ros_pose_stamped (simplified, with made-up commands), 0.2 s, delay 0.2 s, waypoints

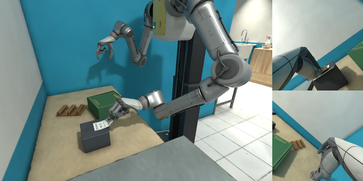R 466 -118 302, 16 -6 -99, 96 24 14, 44, tips 12 10 134, 16 92 135, 7 47 81, -11 43 72. L 457 341 100, 73 16 -67, -65 -15 -75, 0, tips 17 -44 133, 18 -56 134, 7 -47 78, -11 -43 69. Base. Camera 454 916 467, -18 -91 -38, -98 21 -2
right_pose: {position: {x: 0.4656, y: -0.1182, z: 0.3022}, orientation: {x: 0.615, y: 0.783, z: 0.027, w: 0.082}}
right_gripper: {position: 0.0435}
right_thumb: {thumb_x: 0.0119, thumb_y: 0.0097, thumb_z: 0.1339}
right_index: {index_x: 0.0161, index_y: 0.0918, index_z: 0.1354}
right_middle: {middle_x: 0.0068, middle_y: 0.0471, middle_z: 0.0808}
right_ring: {ring_x: -0.0107, ring_y: 0.0430, ring_z: 0.0715}
left_pose: {position: {x: 0.4575, y: 0.3415, z: 0.1001}, orientation: {x: -0.713, y: 0.570, z: -0.256, w: 0.318}}
left_gripper: {position: 0.0000}
left_thumb: {thumb_x: 0.0175, thumb_y: -0.0436, thumb_z: 0.1334}
left_index: {index_x: 0.0182, index_y: -0.0560, index_z: 0.1343}
left_middle: {middle_x: 0.0067, middle_y: -0.0473, middle_z: 0.0777}
left_ring: {ring_x: -0.0108, ring_y: -0.0435, ring_z: 0.0690}
base: {forward: 0.0000, left: 0.0000, turn_left: 0.000}

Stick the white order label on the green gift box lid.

right_pose: {position: {x: 0.4802, y: -0.1765, z: 0.3131}, orientation: {x: 0.609, y: 0.792, z: 0.034, w: 0.028}}
right_thumb: {thumb_x: 0.0114, thumb_y: 0.0096, thumb_z: 0.1338}
right_index: {index_x: 0.0160, index_y: 0.0920, index_z: 0.1354}
right_middle: {middle_x: 0.0075, middle_y: 0.0470, middle_z: 0.0814}
right_ring: {ring_x: -0.0107, ring_y: 0.0431, ring_z: 0.0712}
left_pose: {position: {x: 0.4561, y: 0.3215, z: 0.1810}, orientation: {x: -0.713, y: 0.569, z: -0.257, w: 0.318}}
left_gripper: {position: 0.0003}
left_thumb: {thumb_x: 0.0175, thumb_y: -0.0546, thumb_z: 0.1294}
left_index: {index_x: 0.0203, index_y: -0.0450, index_z: 0.1296}
left_middle: {middle_x: 0.0067, middle_y: -0.0473, middle_z: 0.0747}
left_ring: {ring_x: -0.0108, ring_y: -0.0435, ring_z: 0.0644}
base: {forward: 0.0004, left: 0.0003, turn_left: 0.001}
